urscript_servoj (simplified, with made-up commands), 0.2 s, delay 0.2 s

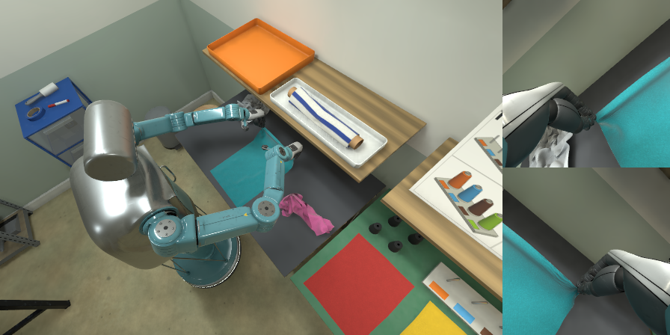R joints 78 24 -87 71 34 -51 67, 673 -126 82, 15 7 -99, 99 0 15, 0, tips 15 45 125, 23 50 126, 6 47 126. L joints 59 19 -53 72 22 -59 46, 672 134 81, 14 -7 -99, -99 0 -14, 0, tips 14 -46 123, 22 -50 126, 4 -42 122. Torso joints 296. Base. Camera 234 -576 1073, 21 47 -86, 79 -59 -13
right: servoj([1.3571, 0.4221, -1.5180, 1.2443, 0.5984, -0.8819, 1.1756])
right: rq_move(255)
right: set_thumb([0.015, 0.045, 0.125])
right: set_index([0.023, 0.050, 0.126])
right: set_middle([0.006, 0.047, 0.126])
left: servoj([1.0361, 0.3349, -0.9260, 1.2529, 0.3757, -1.0326, 0.7946])
left: rq_move(255)
left: set_thumb([0.014, -0.046, 0.123])
left: set_index([0.022, -0.050, 0.126])
left: set_middle([0.004, -0.042, 0.122])
set_torso([0.296])
set_base([0.000, 0.000, 0.0000])

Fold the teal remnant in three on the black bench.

right: servoj([1.3579, 0.5349, -1.5279, 1.5183, 0.4914, -0.9977, 1.3160])
right: set_thumb([0.018, 0.073, 0.112])
right: set_index([0.018, 0.029, 0.116])
right: set_middle([0.005, 0.039, 0.120])
left: servoj([0.9616, 0.4286, -0.9086, 1.5247, 0.3156, -1.1464, 0.8784])
left: set_thumb([0.018, -0.067, 0.112])
left: set_index([0.019, -0.031, 0.117])
left: set_middle([0.005, -0.038, 0.120])
